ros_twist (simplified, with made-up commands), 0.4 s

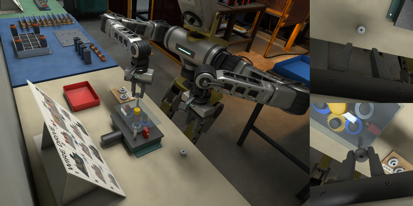R 386 13 968, 1 0 -100, 65 -76 0, 25. L 353 285 983, 0 0 -100, -15 -99 0, 36. Base. Camera 857 584 1517, -56 -55 -62, -75 65 10

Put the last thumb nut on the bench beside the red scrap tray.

right_twist: {linear: {x: 0.090, y: -0.094, z: -0.021}, angular: {x: 0.00, y: 0.00, z: -0.45}}
right_gripper: {position: 0.019}
left_twist: {linear: {x: 0.047, y: -0.109, z: 0.015}, angular: {x: 0.00, y: 0.00, z: 0.00}}
left_gripper: {position: 0.036}
cmd_vel: {linear: {x: 0.000, y: 0.000}, angular: {z: 0.000}}
